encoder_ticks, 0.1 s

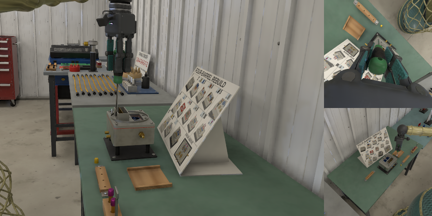R joints 105 29 96 103 -74 -100 -158, 676 6 294, 0 0 -100, -81 59 0, 31. Torso joints 587. Base. Camera 1010 -857 413, -21 94 -26, 97 24 6
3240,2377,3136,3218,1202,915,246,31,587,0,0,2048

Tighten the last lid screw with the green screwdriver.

3244,2381,3125,3222,1204,924,225,0,587,0,0,2048
